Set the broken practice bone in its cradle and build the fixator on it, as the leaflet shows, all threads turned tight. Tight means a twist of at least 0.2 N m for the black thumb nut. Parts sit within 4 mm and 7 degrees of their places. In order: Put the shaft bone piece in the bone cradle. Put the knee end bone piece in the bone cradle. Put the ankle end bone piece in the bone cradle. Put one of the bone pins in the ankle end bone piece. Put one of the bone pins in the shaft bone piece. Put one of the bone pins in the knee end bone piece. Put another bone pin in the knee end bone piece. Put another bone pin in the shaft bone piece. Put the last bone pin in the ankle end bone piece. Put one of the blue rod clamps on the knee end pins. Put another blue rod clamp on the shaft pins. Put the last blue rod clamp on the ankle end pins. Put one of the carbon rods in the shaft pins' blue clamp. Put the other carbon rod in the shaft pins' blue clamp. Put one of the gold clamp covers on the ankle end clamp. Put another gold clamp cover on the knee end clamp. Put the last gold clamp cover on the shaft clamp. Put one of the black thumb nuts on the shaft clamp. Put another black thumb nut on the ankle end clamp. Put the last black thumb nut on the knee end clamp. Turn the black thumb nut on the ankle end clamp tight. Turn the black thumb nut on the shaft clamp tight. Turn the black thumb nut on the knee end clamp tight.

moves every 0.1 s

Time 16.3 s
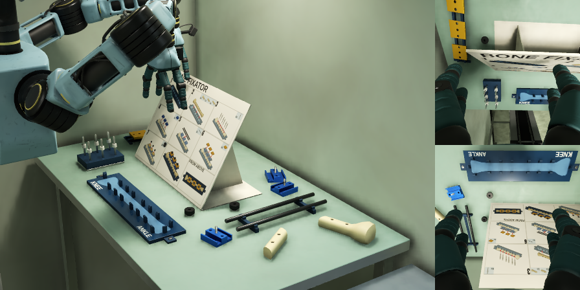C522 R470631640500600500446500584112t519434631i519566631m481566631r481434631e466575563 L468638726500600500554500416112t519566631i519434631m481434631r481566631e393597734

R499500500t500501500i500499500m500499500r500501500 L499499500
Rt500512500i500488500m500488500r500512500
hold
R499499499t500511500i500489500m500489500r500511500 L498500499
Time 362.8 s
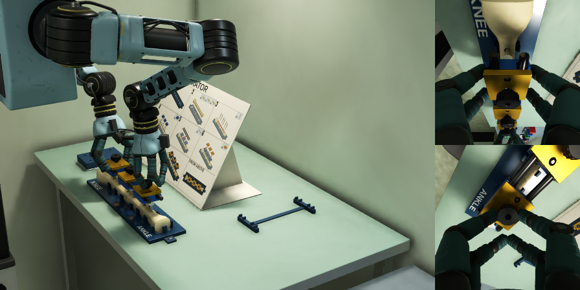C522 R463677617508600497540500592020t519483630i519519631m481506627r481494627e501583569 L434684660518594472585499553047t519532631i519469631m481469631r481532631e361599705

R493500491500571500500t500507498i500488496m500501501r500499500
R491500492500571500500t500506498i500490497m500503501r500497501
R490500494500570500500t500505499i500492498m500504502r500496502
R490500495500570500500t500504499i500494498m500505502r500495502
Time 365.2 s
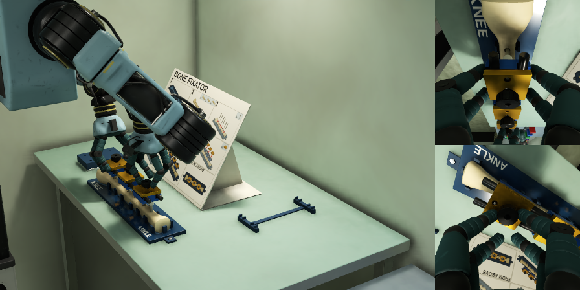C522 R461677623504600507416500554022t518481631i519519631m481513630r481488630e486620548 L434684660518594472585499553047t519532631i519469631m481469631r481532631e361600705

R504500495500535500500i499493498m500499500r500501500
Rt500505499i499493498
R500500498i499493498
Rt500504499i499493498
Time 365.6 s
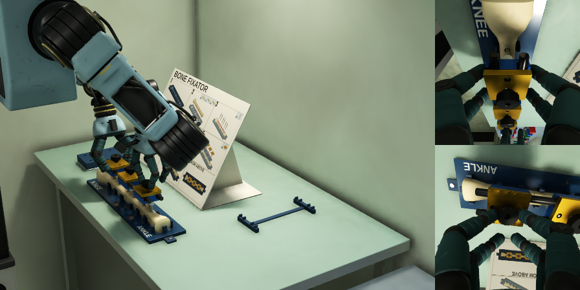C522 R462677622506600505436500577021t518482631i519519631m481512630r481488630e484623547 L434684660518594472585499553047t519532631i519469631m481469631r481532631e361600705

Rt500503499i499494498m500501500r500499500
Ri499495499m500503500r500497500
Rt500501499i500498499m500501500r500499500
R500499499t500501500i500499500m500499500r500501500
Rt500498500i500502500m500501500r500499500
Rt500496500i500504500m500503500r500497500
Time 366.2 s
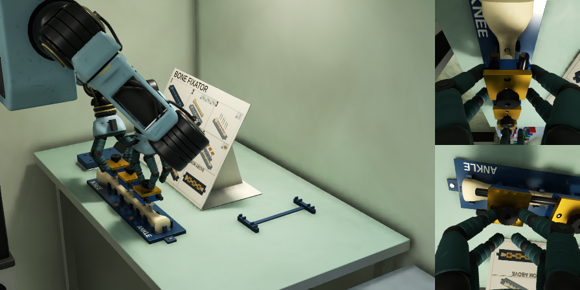C522 R462677622506600505436500577024t518481631i519520631m481513630r481488630e484623547 L434684660518594472585499553047t519532631i519469631m481469631r481532631e361600705

R499499499501493500500t500493500i500507500m500509501r500490501
R497499501501481500500t500495500m500509501r500490501
R495499502500465500500t500498500i500502500m500508501r500492501
R493499503500449500500i500499500r500495501
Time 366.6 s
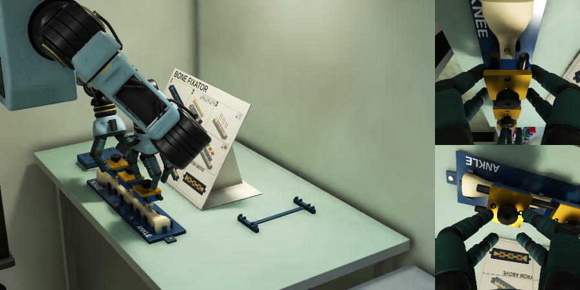C522 R462677623505600506424500565035t518475631i519526631m481521631r481478631e485621547 L434684660518594472585499553047t519532631i519469631m481469631r481532631e361600705

R491498502500438500500e518481509
R490498501500432500500m500502500e518479509
R489498499500430500500e517479509 Lt500492499i500515496m500515496
R489499497500430500500e515480509
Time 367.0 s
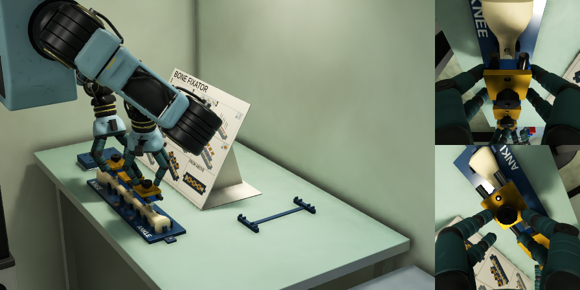C522 R459677624500600508400500496033t518475631i519525631m481524631r481476631e491615550 L434684660518594472585499553047t519532631i519469631m481469631r481532631e361600705

R490500495500430501500
R491500494500430501500
R492499492500429500500 Lt500490499i500516496m500516496r500484497
R494499490500429500500 Lm500517496
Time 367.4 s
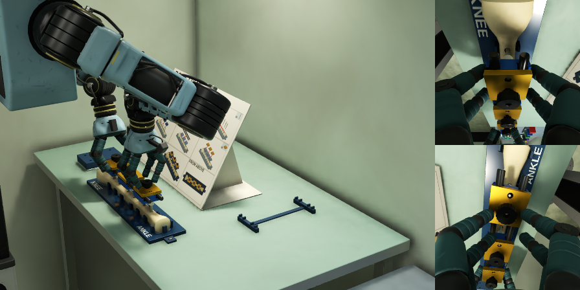C522 R455677622494600505434500425033t518475631i519525631m481525631r481476631e495609553 L434684660518594472585499553047t519532631i519469631m481469631r481532631e361600705

R496499489500429500500 Lr500483497
R498499489500430500500
R500499489500430500500
R501499489500430500500
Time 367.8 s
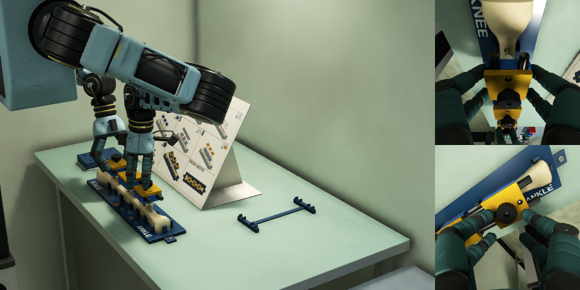C522 R454677619492600499510500401033t518475631i519525631m481525631r481476631e498603556 L434684660518594472585499553047t519532631i519469631m481469631r481532631e361600705

R504500489500430500500 Li500515496m500516496r500484497
R506500490499429500500
R508500491499429500500
R509499493499429500500
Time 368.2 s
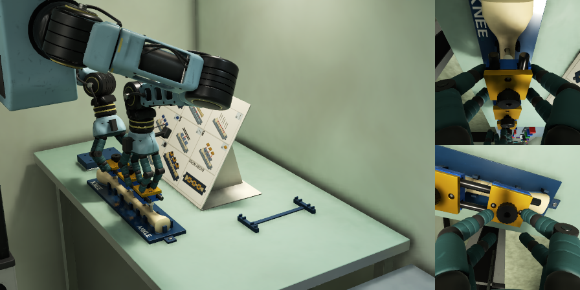C522 R456677615496600493580500439033t518475631i519525631m481525631r481476631e500597560 L434684660518594472585499553047t519532631i519469631m481469630r481532631e361600705

R509499495500430501500
R509499498500430501500
R509500500500430500500e502479514
R510500501500430500500
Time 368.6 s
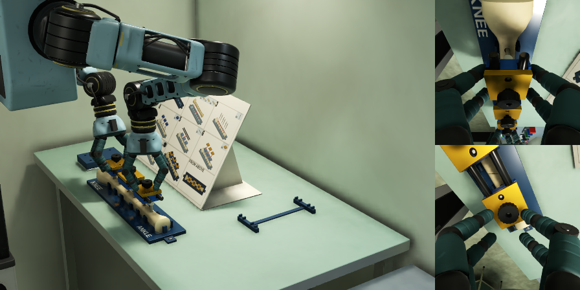C522 R459677615501600492599500516033t518475631i519525631m481525631r481476631e501591564 L434684660518594472585499553047t519532631i519469630m481469630r481532631e361600705

R509500503500430500500
R508499505500429500500
R506499507500429500500
R505499508500429500500
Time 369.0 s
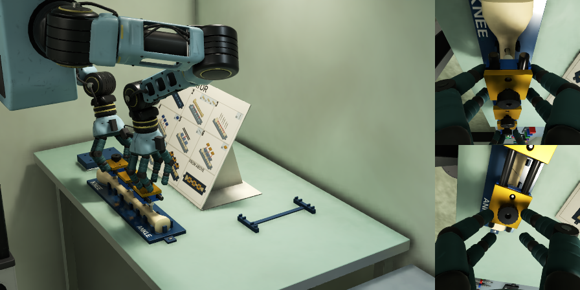C522 R462677617507600496556500583033t518475631i519525631m481525631r481476631e501584568 L434684660518594472585499553047t519532631i519469630m481469630r481532631e361600705

R503500509500430500500
R501501509500430500500
R499501508500434500500
R497501507500441500500
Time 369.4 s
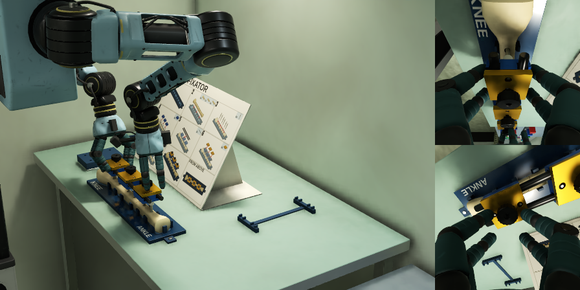C522 R463677620508600502479500598033t518475631i519525631m481525631r481476631e500578572 L434684660518594472585499553047t519532631i519469630m481469630r481532631e361600705

R497501505500456500500
R498500502500475500500 Lt500491498i500514497m500515497r500485497
hold
hold
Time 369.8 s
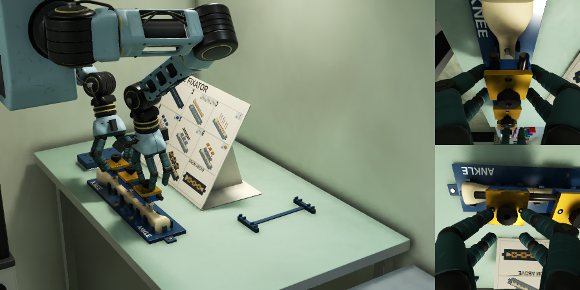C522 R463677622506600504443500582033t518475631i519525631m481525631r481476631e500576574 L434684660518594472585499553047t519532631i519469631m481469630r481532631e361600705

hold
Lt500490498i500516496m500516496r500483496
Rt500505500i500495500m500495500r500505500
hold
R500500499t500505500i500494500r500505500
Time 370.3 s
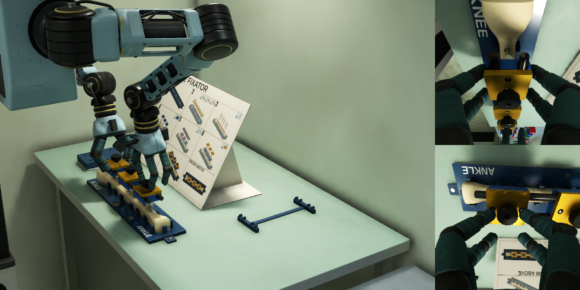C522 R463677622506600504443500582027t518479631i519522631m481522631r481479631e500576574 L434684660518594471585499553047t519532631i519469630m481469630r481532631e361600705

Rt500504500i500495500m500496500r500504500
R500500499500502500500t500506498i500490497m500491498r500510497
R501500497500512500500t500514494i500479491m500480492r500520491
R501500495500526499500t500518492i500473487m500475488r500525487
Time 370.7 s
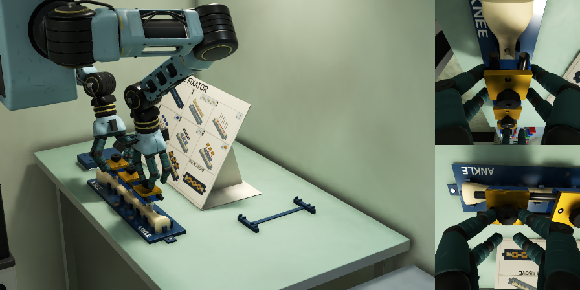C522 R463677622507600504446500584021t518481631i519519631m481513629r481488629e500576574 L434684660518594471585499553047t519532631i519469630m481469630r481532631e361600705

R502500492500543499500t500515494i500477489m500485492r500515492
R501499490501557500500t500513495i500479491m500493497r500507497
R500499489501566500500t500512496i500481492m500495498r500505498
R498499488501570500500t500511497i500482493m500496499r500504499
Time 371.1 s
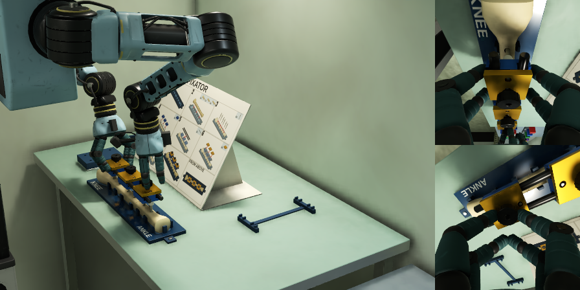C522 R463677619508600500501500600020t518482630i519518631m481507626r481495626e501580571 L434684660518594471585499553047t519532631i519469630m481469630r481532631e361600705

R496500488500570500500t500510497i500483494m500497499r500503499
R494500489500570500500i500484495m500498500r500502500
R493500491500570500500t501509497i500486495m500499500r500501500
R492500492500571500500t501508498i500488496m500500501r500500501
